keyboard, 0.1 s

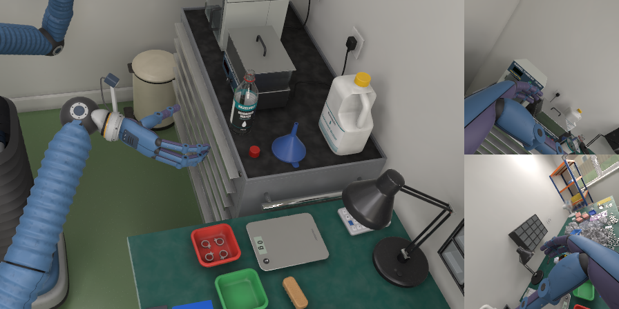R 4 849 824, 85 18 49, 49 2 -87, 116, tips 15 -27 139, 23 111 142, 6 111 142, -11 111 137. L -206 891 1577, 73 11 -68, -67 -10 -74, 116, tips 15 27 139, 23 -111 142, 6 -111 142, -11 -111 137. Camera 2100, 9 74 66, 99 -12 0

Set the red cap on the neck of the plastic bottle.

L> f1 w1
